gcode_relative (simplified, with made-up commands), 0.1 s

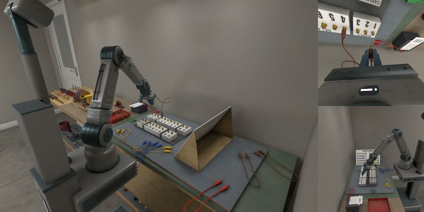R 637 205 169, 55 17 -82, -26 96 3, 12. Base. Camera -260 -674 629, 69 62 -36, 65 -75 -4

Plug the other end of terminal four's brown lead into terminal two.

G91 G1 X4.6 Y-2.4 Z-13.6 A-0.2 B-1.2 C-0.3 S0.0
